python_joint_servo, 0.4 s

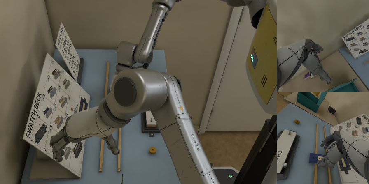R joints 51 58 -87 106 65 -23 -4, 559 -183 74, 0 2 -100, 38 93 2, 53, tips 13 16 134, 26 85 135, 7 85 135, -11 44 71. L joints 51 64 -25 126 60 -98 56, 618 300 479, 0 0 -100, -100 0 0, 104, tips 9 10 133, 25 -112 135, 6 -113 135, -11 -113 131. Torso joints 922. Base. Camera 527 689 1076, -3 -69 -73, -100 2 2
right.servo_j([0.895, 1.019, -1.519, 1.857, 1.143, -0.398, -0.078])
right.gripper.move(0.053)
right.move_thumb(0.013, 0.016, 0.134)
right.move_index(0.026, 0.085, 0.135)
right.move_middle(0.007, 0.085, 0.135)
right.move_ring(-0.011, 0.044, 0.071)
left.servo_j([0.883, 1.112, -0.431, 2.191, 1.051, -1.715, 0.983])
left.gripper.move(0.104)
left.move_thumb(0.009, 0.010, 0.133)
left.move_index(0.025, -0.112, 0.135)
left.move_middle(0.006, -0.113, 0.135)
left.move_ring(-0.011, -0.113, 0.131)
torso.move(0.922)
base.move(0.000, 0.000, 0.000)

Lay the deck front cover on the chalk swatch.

right.servo_j([0.981, 0.890, -1.436, 1.544, 1.909, -0.640, -1.035])
left.servo_j([0.884, 1.113, -0.428, 2.192, 1.055, -1.717, 0.984])
torso.move(0.921)
